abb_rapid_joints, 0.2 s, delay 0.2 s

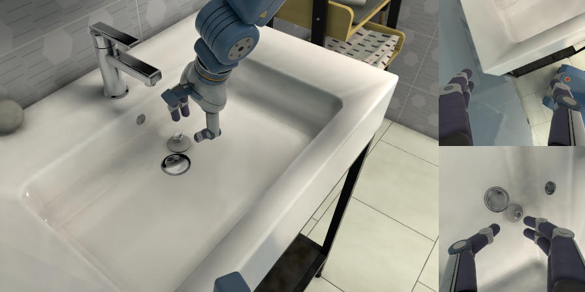R joints 130 11 94 132 22 -96, 627 -338 76, 28 -21 -94, 58 -74 34, 39, tips 0 -29 145, 12 27 146, -12 27 146. L joints 150 -4 109 56 -28 -23, 597 128 205, 37 -35 -86, -89 -41 -21, 126, tips 0 75 145, 12 -74 147, -12 -74 147. Torso joints 671. Camera 587 216 580, -2 -70 -72, -100 3 -1
T_ROB_R: MoveAbsJ [129.7,11.2,94.3,132.1,21.7,-95.6], vmax, fine, tool0;
T_ROB_R: g_MoveTo 39.4;
T_ROB_R: Set_thumb [0.0,-29.1,145.2];
T_ROB_R: Set_index [11.5,27.4,146.2];
T_ROB_R: Set_middle [-11.5,27.4,146.2];
T_ROB_L: MoveAbsJ [150.4,-3.5,108.7,55.6,-27.7,-22.9], vmax, fine, tool0;
T_ROB_L: g_MoveTo 126.1;
T_ROB_L: Set_thumb [0.0,75.1,145.4];
T_ROB_L: Set_index [11.5,-74.1,146.5];
T_ROB_L: Set_middle [-11.5,-74.1,146.5];
Set_torso [671.4];

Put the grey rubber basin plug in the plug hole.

T_ROB_R: MoveAbsJ [128.3,11.7,92.1,137.5,21.8,-103.8], vmax, fine, tool0;
T_ROB_R: g_MoveTo 39.7;
T_ROB_R: Set_thumb [0.0,-29.1,145.3];
T_ROB_R: Set_index [11.5,27.0,146.4];
T_ROB_R: Set_middle [-11.5,27.0,146.4];
